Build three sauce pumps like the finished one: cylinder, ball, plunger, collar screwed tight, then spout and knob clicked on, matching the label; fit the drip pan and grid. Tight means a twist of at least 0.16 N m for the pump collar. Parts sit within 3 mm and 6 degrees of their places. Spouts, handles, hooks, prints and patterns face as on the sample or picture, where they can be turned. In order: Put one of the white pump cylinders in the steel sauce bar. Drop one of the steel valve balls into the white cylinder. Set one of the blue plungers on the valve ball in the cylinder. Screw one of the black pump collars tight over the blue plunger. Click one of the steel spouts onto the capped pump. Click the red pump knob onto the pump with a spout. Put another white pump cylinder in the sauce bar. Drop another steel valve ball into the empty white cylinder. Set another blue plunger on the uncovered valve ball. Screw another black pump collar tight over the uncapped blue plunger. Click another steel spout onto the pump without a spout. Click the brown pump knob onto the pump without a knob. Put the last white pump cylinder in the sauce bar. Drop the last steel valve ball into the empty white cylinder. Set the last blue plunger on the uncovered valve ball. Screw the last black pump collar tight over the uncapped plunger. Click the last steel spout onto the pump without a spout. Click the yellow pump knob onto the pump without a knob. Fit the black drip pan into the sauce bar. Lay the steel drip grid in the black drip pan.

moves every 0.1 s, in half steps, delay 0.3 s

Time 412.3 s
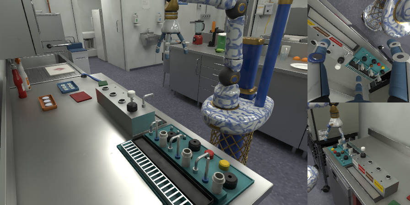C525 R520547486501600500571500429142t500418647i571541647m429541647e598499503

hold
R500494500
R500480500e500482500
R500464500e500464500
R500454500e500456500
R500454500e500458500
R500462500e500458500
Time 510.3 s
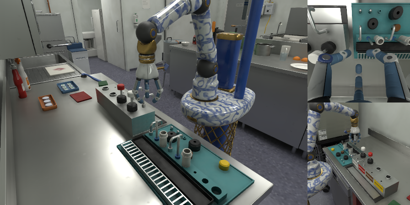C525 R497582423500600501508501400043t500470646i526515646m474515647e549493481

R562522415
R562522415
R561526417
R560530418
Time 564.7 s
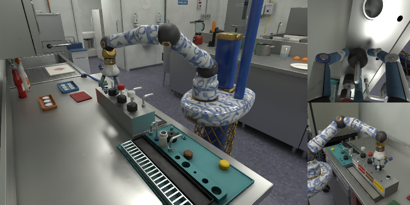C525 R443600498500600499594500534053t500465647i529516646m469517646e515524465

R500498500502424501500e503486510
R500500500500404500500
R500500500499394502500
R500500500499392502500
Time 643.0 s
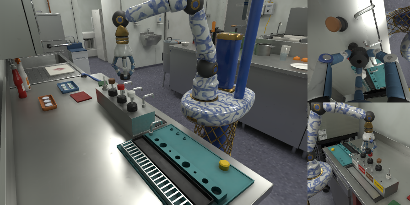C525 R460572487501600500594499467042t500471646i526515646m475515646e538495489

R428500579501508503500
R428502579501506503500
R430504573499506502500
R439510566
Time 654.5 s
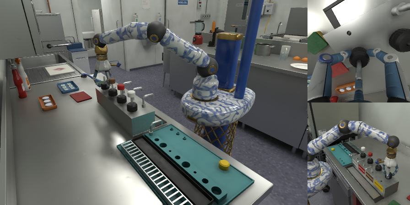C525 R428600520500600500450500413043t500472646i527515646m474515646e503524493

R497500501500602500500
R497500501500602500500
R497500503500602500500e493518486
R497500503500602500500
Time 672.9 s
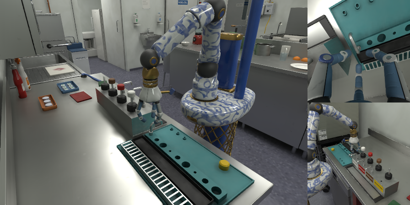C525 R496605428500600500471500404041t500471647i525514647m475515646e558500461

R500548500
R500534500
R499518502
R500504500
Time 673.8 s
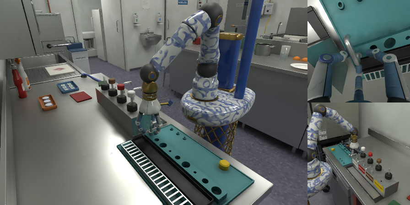C525 R496618428500600500474500403041t500471647i525514647m475515646e555505455

Rt500506500i495497500m504497500
Rt500505500i495497500
Rt500506500i495497500m504498500
Rt500506500i495497500m504498500
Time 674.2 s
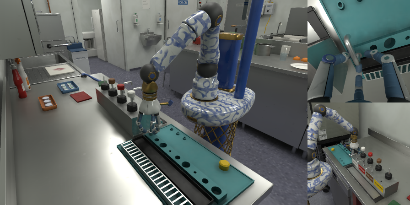C525 R496618428500600500474500403030t500478647i520512647m480512646e555505455

Rt500505500i495497500m504498500
Rt500506500i495497500m504498500
Rt500506500i495497500m504497500
Rt500506499i495497499m504497500
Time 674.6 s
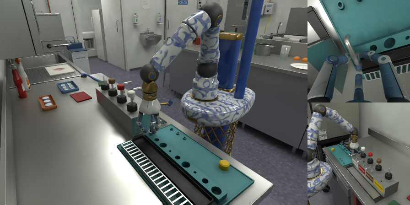C525 R496618428500600500474500403017t500485647i514508647m484510646e555505455

Rt500500499i499499499m504497500
Rm504498500
Rm504498500
Rm505498500
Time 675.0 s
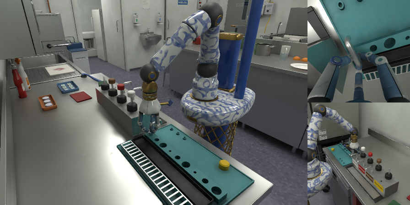C525 R496618428500600500474500403009t500489648i511507648m488507647e555505455

Rm505497500
Rt500505498i494496497m505497497
Rt500513493i484491490m514492490
Rt500516491i480489487m518490486
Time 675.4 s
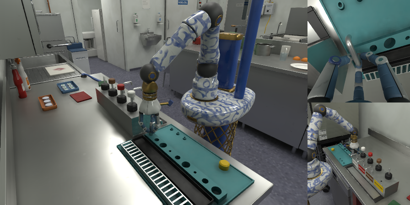C525 R496618428500600500474500403008t500487647i511507647m492505647e555505455

Rm517490487
hold
Ri481488487m518490487
Rt500515492m519490486
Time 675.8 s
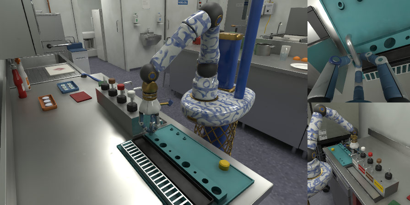C525 R496618428500600500474500403004t500489646i510506646m493504646e555505455

Ri480487486
R502496501t500516491m520489485
R502478501i479487485
R499452502t500517490i478486484m522488483
R498426506t500518489i476485482m523487481
R496410509t500519489m524488481
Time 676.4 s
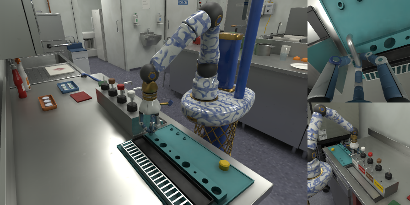C525 R496617428500600500474500403004t500489646i510506646m493504646e555504456

R491402518i475484481m525487480
R484400530e513474544
R473404545
R470410555
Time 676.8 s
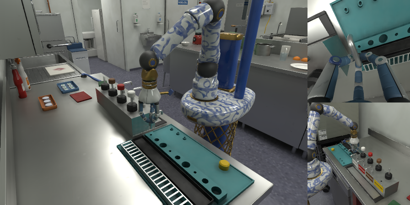C525 R495600429499600500474500403004t500490646i510506646m493504646e559497465

R465420568501502498500
R461432577
R454442583
R453452587
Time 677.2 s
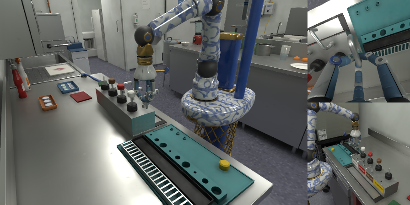C525 R490580439500600500474499403004t500490646i510506646m493504646e559493476

R453460591500502500500
R452466595e479502509
R449472596
R447478595
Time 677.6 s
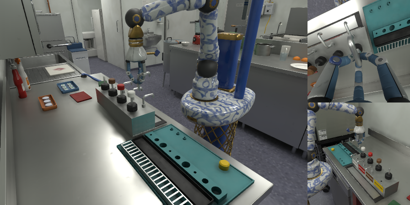C525 R480568458500600500473500404004t500490646i510506646m493504646e556491482

R448482598502502501500
R448484598
R448490598
R448496598501502503500
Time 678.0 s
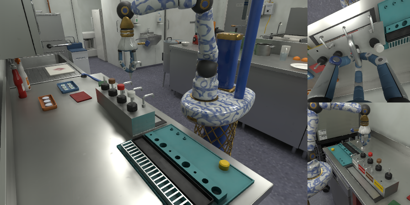C525 R468562479501600499473500404004t500490646i510506646m493504646e548493483

R448504598
R450512599
R450524594e431536522
R451536590502502501500e432540525
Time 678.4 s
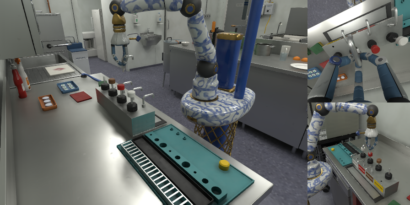C525 R457560500500600500471500404004t500490646i510506646m493504646e535498486

R458556580i475484480m525488479e440540526
R465574568e450536523
R475590548e460532514
R484594530501502503500e468528505
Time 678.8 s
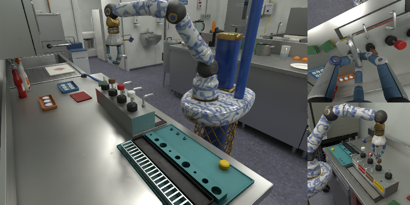C525 R446567520501600500471500404004t500490646i510506646m493504646e520506491

R492578514e480522496
R497556501
R500530496
R501508498
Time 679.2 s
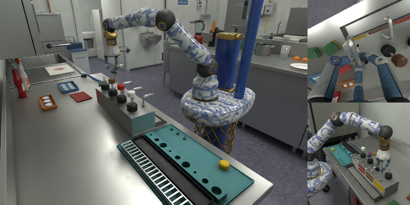C525 R441586530501600500470500405004t500490646i510506646m493504646e512513494

hold
hold
hold
R501504498498492499500
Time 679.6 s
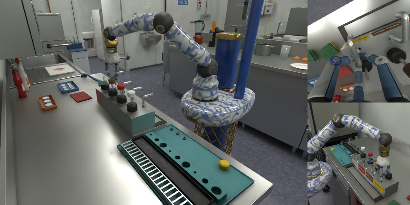C525 R441592530500600500470500405004t500490646i510506646m493504646e512513493

R499508497496486500500
R498512499496484500500t501518490m526489480
R499514497496486500500
R499518497
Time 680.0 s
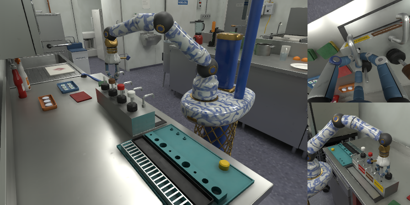C525 R441593529500600499475499403004t500490646i510506646m493504646e512513494

R500522500500498500500
R500522500
R502520501
R502512501
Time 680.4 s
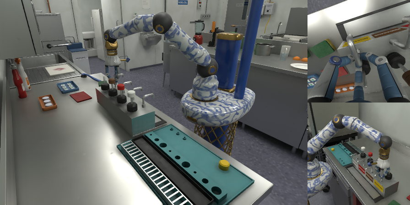C525 R440597529500600497481497402004t500490646i510506646m493504646e511514495

hold
hold
hold
R502508501
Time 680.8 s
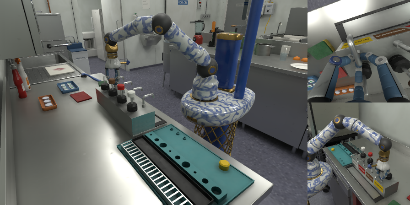C525 R440600529500600497481497402004t500490646i510506646m493504646e510515495

R502518501
R502524501
R502530501
R502530501t500520488i475485482m525486480
hold
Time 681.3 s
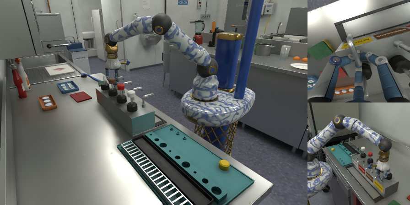C525 R440600529499600497481497402004t500490646i510506646m493504646e510515495

hold
R503518499
R503506499
R502496501501500498500
R503488499
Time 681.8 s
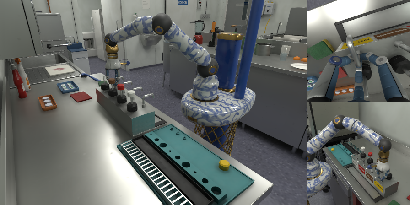C525 R440600529499600497482497402004t500490646i509507645m492505646e510515495

R503486499
hold
hold
R502492501
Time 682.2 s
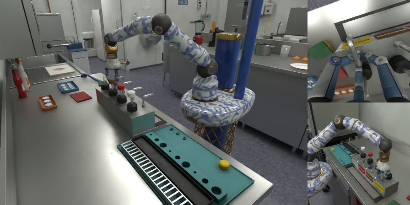C525 R440600529500600497482497402003t500490646i509507646m493504646e510515495

R503496499t500515491i481487486m518490486
R503496499t500505497i493495496m506496496
Rt500499500i501500500m499500500
Rt500499500i501501500m499501500
Rt500499500i502501500m499501500
